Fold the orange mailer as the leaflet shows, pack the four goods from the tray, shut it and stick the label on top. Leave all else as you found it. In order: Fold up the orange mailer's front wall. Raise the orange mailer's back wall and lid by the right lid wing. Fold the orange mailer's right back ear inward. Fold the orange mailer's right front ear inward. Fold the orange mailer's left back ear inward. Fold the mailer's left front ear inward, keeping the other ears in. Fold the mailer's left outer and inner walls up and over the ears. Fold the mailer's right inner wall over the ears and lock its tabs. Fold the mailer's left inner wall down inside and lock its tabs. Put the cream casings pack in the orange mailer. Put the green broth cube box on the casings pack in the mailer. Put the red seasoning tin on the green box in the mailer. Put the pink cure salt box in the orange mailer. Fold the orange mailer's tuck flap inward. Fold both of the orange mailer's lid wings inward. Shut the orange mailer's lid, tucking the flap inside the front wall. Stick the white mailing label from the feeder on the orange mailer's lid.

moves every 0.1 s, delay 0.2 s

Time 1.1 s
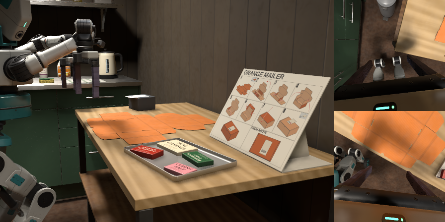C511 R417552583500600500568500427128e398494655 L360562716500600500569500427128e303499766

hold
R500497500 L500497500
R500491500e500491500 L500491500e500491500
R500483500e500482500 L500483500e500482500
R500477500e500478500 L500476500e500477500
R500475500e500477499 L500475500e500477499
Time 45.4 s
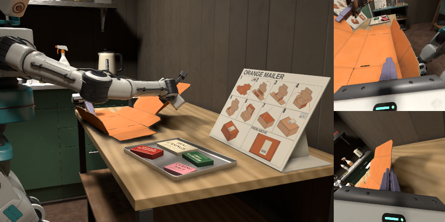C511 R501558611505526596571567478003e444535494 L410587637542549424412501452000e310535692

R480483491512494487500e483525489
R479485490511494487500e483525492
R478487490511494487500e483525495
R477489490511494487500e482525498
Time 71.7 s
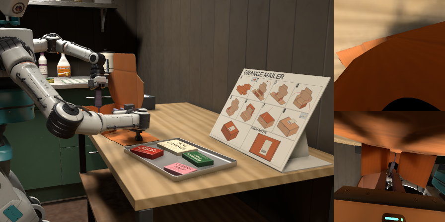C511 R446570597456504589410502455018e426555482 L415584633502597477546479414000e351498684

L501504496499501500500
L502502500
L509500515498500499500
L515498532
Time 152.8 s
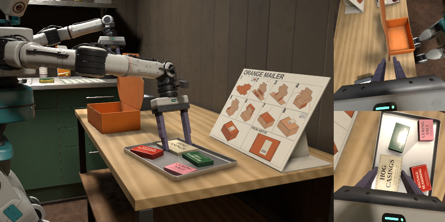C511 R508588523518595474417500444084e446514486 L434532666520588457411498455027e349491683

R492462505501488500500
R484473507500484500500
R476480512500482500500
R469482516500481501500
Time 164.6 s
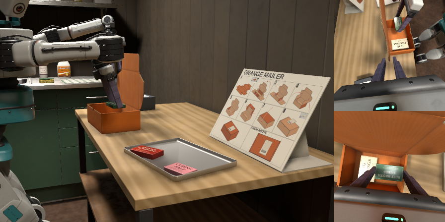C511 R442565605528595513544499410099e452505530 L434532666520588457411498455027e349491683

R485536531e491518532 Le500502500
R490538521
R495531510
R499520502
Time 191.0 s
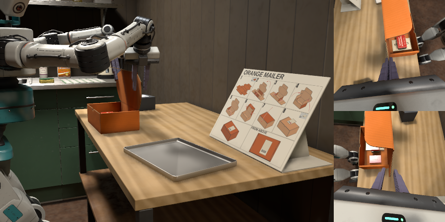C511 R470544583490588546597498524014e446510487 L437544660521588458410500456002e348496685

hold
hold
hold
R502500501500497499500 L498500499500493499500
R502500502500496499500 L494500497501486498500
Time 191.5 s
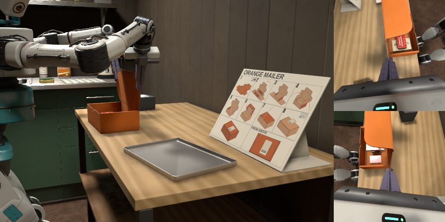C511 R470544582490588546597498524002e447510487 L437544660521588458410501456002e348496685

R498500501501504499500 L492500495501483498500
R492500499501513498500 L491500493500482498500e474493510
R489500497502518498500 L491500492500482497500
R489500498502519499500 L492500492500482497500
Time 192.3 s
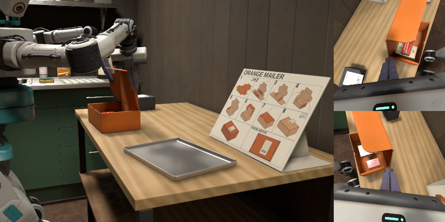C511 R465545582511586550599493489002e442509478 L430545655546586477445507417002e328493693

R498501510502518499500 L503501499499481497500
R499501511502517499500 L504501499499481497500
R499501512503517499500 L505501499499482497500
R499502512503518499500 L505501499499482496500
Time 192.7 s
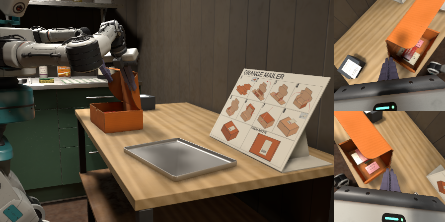C511 R464545586527584548592492462002e443508481 L431545654554584491472508404002e326490692

R499502513503518499500 L506502499499482496500
R500502513503517499500 L507502499498482496500e512492494
R500502513504517499500 L507502499498481496500
R500502514504517499500 L508501498498481496500
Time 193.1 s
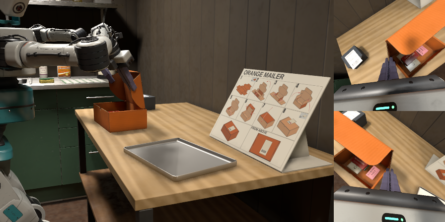C511 R464546591541581543578493438002e447509490 L433546654558581505500507400002e330487691

R501502514504517499500 L508502499498482496500
R502502515504517499500 L509502499498482496500
R502501515504517499500 L510502499498482495500
R502501515505517499500e505498533 L510502499498483495500
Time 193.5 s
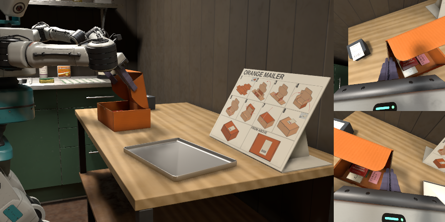C511 R464547597552578535559497419002e451510503 L436547653559578521528504404002e339485687

R501503514505515497500 L509503500499485494500
R501504512506511495500 L507505500500488491500
R500508508507506490500 L503508502503493488500e506506499
R499511504507501486500 L499512503507498486500e502511503
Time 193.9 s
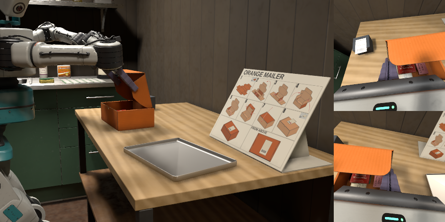C511 R465548603563573527538502408002e453510516 L440548653560573534551499414002e347486683

R499513503507499484500 L498514504508501485500e500515505
R500513503507499484500 L499515504508501485500
R501514504507499485500 L500515504508500485500
R502514505507499485500 L501515505508500485500
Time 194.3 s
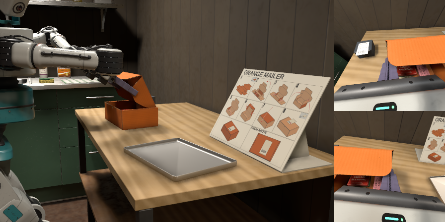C511 R465554604577553534538504408002e452517517 L439553655574553541551497414002e348492684

R502515505507499485500 L502516506508500485500
R502513505507500486500 L503515505507500486500e510528496
R501508504504500491500 L502510503504500491500e507515497
Le503504498
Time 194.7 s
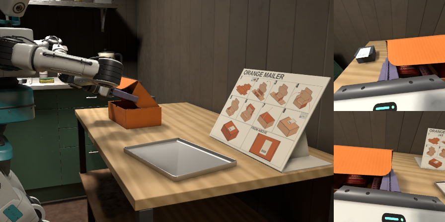C511 R466560606587530540540505409002e451526520 L440560657584530546550495413002e351505684

L500501500500500500500
R500500500
hold
R500499500500499500518
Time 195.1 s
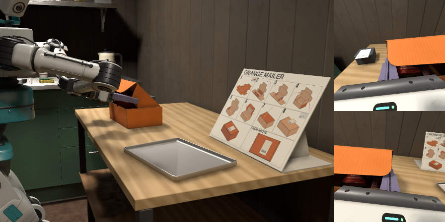C511 R466561607587527540540505409002e451527520 L440561657584527547550495413002e352506684

hold
hold
hold
R497500499
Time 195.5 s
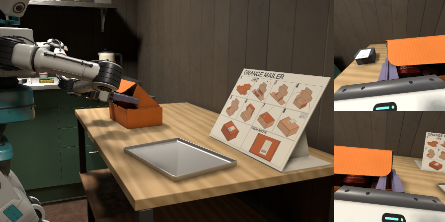C511 R466561607587527541541505409020e451527520 L440561657584527547549495413002e352506684

R481495491e500500505
R468490482500500502489e501500503
R483490470500497505500e501491473
R505493463500495509488e500480437
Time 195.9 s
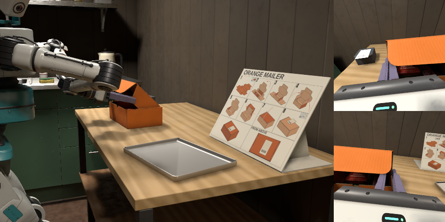C511 R458558603587528542542506409020e451527521 L440561657584527546549495413002e352506684

R513493473499494513500
R511491490498494516500
R509487498498493516500
R510485499498493517500
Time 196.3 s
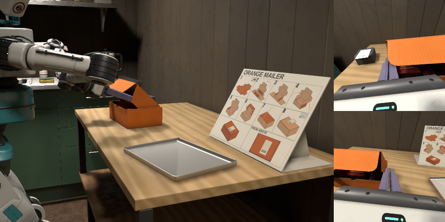C511 R461555592576543548548513413006e449517497 L440561657584527547549495413002e352506684

R513485501498493517500
R515484504498493517494
R516484505498493517500
R517485506498493517500
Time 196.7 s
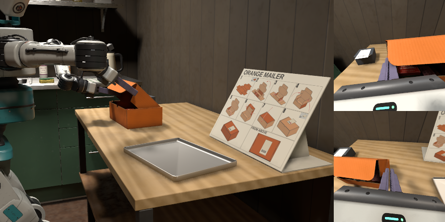C511 R467548593558562553552522418006e445507484 L440561657584527546549495413002e352506684

R517488508498493517500
R517491509498493517500
R517494510498493517500e506491514
R515497513499493517500
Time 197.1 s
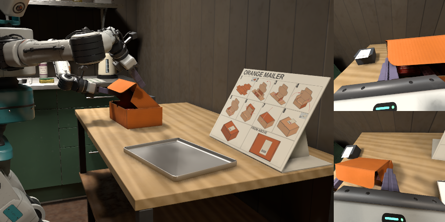C511 R475542596534575556553534422000e445503484 L440561657584527546549495413002e352506684

R513500524499493516500
R511504536498493516500
R507505544498493516500
R502507548499494516500
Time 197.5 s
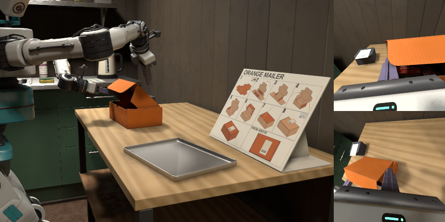C511 R481542606508582557552545427000e450502499 L440561657584527547549495413002e352506684

R496510548499496511500
R490515545499498506500 L500500500500500500518
R487521541500500503500
R486526535e497508525
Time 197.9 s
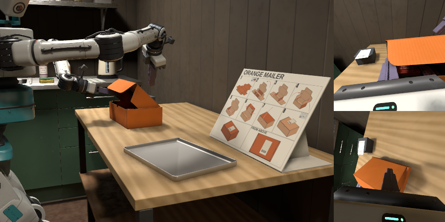C511 R479546627488583555548553430000e452504525 L440561657584527547549496413002e352506684

R485521517
R485513500 L497499499
R490507494 L482494490
L467490486499500501489e494497503
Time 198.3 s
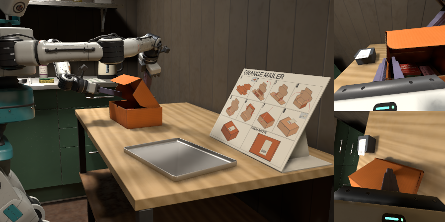C511 R472554635488582555547554430000e452507529 L440561657584527546549495413020e352506684

R499503498 L466490504496503503500e468487517
L473492523493505505488e441480528
L480492521490506507500e438474523
L487491507489508509500
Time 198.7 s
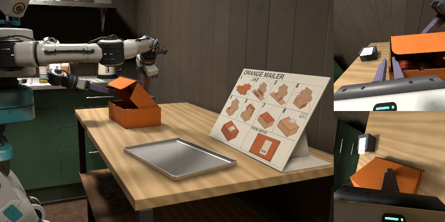C511 R471555635488582556547554430000e452507528 L426557658585533541546492412020e339501691

L491487499488508510500
L491485497488508511500
L491483497488508511500
L492482497488508511494
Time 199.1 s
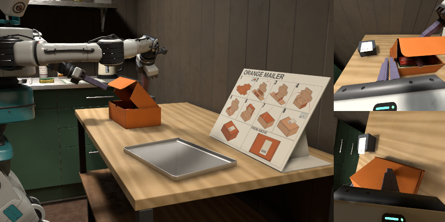C511 R471555635488582556547554430000e452507528 L421552660583551524537483409006e317491694

L493482497488508510500e469491497
L495483497487508510500e478496497
L496485498487508511500e486494497
L499485496488508511500e496491497
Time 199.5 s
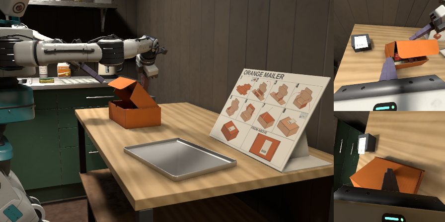C511 R471555635488582556547554430000e452507528 L418544658575566504530471409000e303486693

L505486488488509510500e510490497
L512487478488509510500
L519489468488508510500
L523492462488508510500
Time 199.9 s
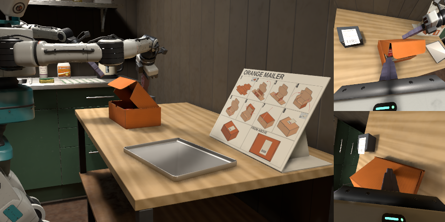C511 R471555635488582556547554430000e452507528 L420537654564575482524459412000e307481692

L526499460491506507500e545492492
L528507461495503503500e543491488
L529514466498501501500e540493487
L526517472
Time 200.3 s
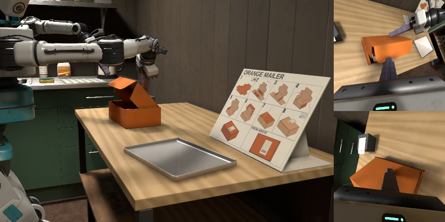C511 R471555635488582556547554430000e452507528 L432536637553578467521450416000e327477688

L517513482
L508507492
L503503499
hold
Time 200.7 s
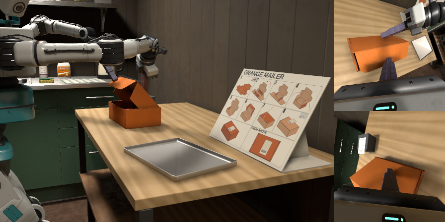C511 R471555635488582556547554430000e452507528 L440541628553578467521450416000e338477684

hold
hold
hold
R497504497 L498514501500502500500
R495506496 L497526502500503500500
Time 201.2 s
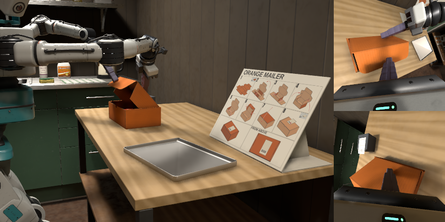C511 R471555635488582556547554430000e452507528 L440542628553578467521450416000e338477684

R496506497 L500525503
R498504498 L503518504
R499504498 L505515503e506504499
R498504498 L505515503e506503498
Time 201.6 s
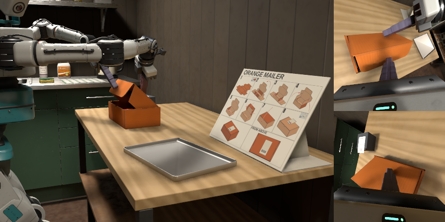C511 R470556634488582556547554430000e452508526 L440551629552578465518450416000e339482686

R498505498 L505516503
R497506498 L503518502
R497508498 L501518501
R497509497 L499516500
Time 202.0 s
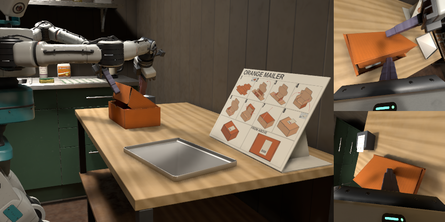C511 R468558633488582555547554430000e452509525 L441558630552578465518449416000e341484685

R497510497 L497515499
R497511497 L496513498
R498509498 L498508499
hold
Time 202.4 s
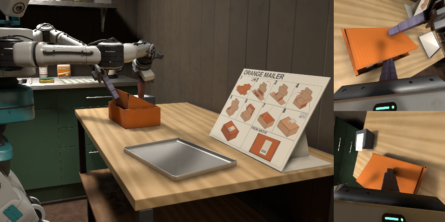C511 R467560633488582556547554430000e453510524 L440564629552578465519450416000e342486686

hold
hold
R498511498 L486489497e488487501
R497517497 L472481496501500499510
R497520498 L478481504508503499506
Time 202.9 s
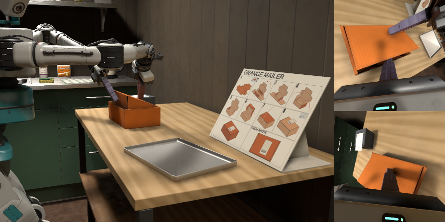C511 R467561633488582556547554431000e453511523 L439565629552578465519450416000e340485686

R499517499e500503500 L491488513514505499508
R500511499 L498491517517506499500
R501503498 L498493519518506498500
R503487494497500501500 L498493520518506498500
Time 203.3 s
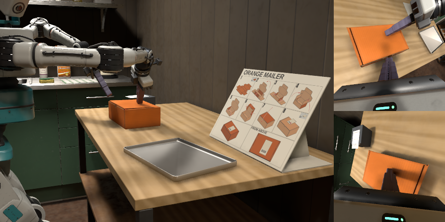C511 R466567632488582556547554430000e452512523 L431558632552581474514462409010e335476685

R507473488495501503500 L498494521518506498510
R514471479495502504500 L498494521518506498500
R520481468495502504500 L498495521518506498500e498494497
R524490463496502504500 L498496522518506498500e498496498
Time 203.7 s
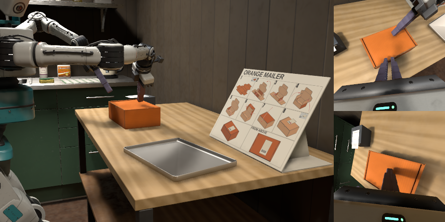C511 R468560628486584552545552428000e453508522 L430555641554584491504487401012e334470682

R522495465496501503500 L498497522518505498506e499495498
R513498478 L497497522518505498500e499501501
R505500493499500501500 L497498523518506498500e498504503
R501501500 L498500524518506498500e498505503
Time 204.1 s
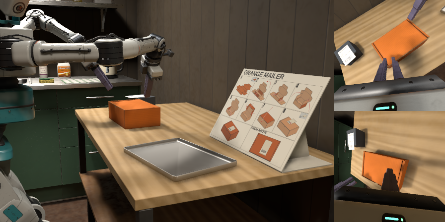C511 R477556614483586548540550424000e453506516 L429553650556582509495515401018e333469682

R500500501 L498500524518505498505e498509506
L496500525518505498500e497509506
L495501526518506498500e494510508
L494503527518506498500e492519512
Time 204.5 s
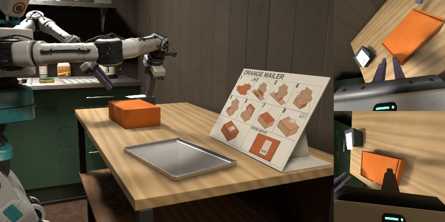C511 R477556613482586547540550423000e453507516 L428552661560576526487541410023e331472684

L494503529518505498505e489525515
L493504530518506498500e486524514
L493505530518506498500e485526513
L495506530518506498500e484530513
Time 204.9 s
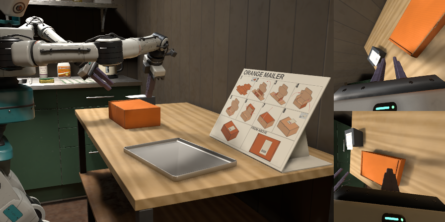C511 R477556613482586547540550423000e453507516 L426553673565565539481564426028e326482690

L497506529517505498505e485532511
L499507526517505497500e488528508
L502508524518506497500e491527506
L508511521518506498500e498528504
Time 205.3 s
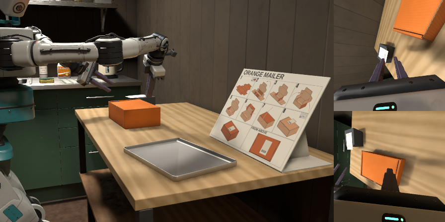C511 R477556613482586547540550423000e453507516 L424556686571551549478582447033e320494695

L514514520518506498500e505527502
L523521520517506498500e514526500
L528524519515505498500e523523498
L520518512509503498500e519513497
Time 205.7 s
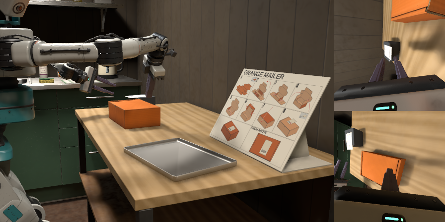C511 R477556613482586547540550423000e453507516 L428562695577535554476593473033e322506696

L509507504503502499500e509504498
L502501501e502500500
L501500500500500500500e501501499
R500500500
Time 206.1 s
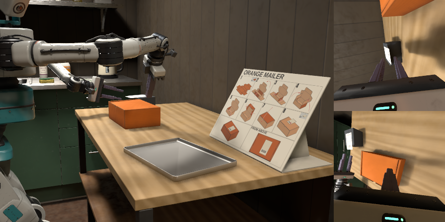C511 R477556613482586547540550423000e453507516 L435568700580527554477596485033e327509695

hold
L502500502
L513501509
L525503517
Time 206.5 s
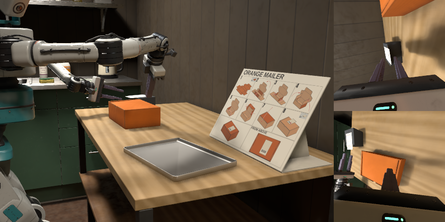C511 R477556613482586547540550423000e453507516 L436568700580527554477596485033e327509695

L526504518
L521503514
L511501507e510498497
L503501502e503498499
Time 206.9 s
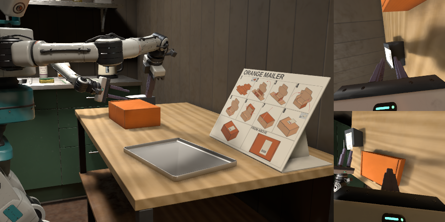C511 R477556613482586547540550423000e453507516 L445569706579527554477596485033e333511693

Le500499500
L500500501500500500467
hold
hold
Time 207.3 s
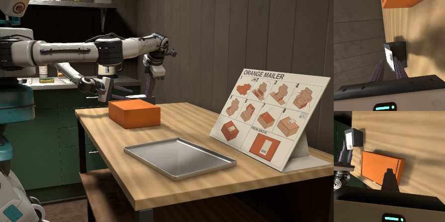C511 R477556613482586547540550423000e453506516 L447569708580527554477596485033e334510693

hold
hold
hold
hold
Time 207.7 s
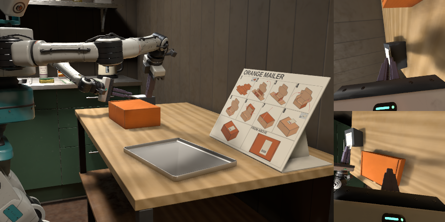C511 R477556613482586547540550423000e453507516 L447570708580527554477596485000e334510693

L500500500
hold
hold
L496478497
L493458492
